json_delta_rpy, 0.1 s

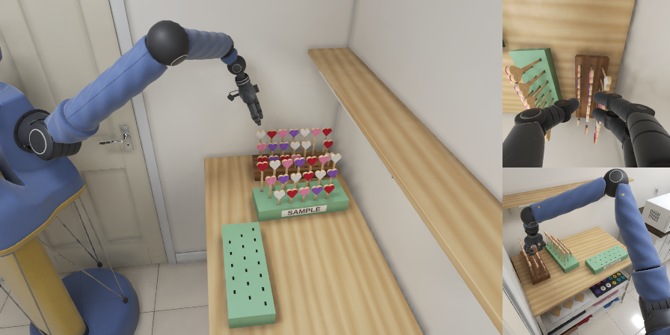R 718 -697 318, 18 -28 -94, 85 53 0, 22, tips 0 -23 176, 15 22 178, -15 22 178. Base. Camera -531 -1324 1119, 70 37 -61, 47 -88 0

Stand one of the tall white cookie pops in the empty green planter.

{"arm": {"position": {"x": 2.0, "y": 1.5, "z": -0.8}, "rotation": {"roll": -0.2, "pitch": 0.0, "yaw": 0.2}}}
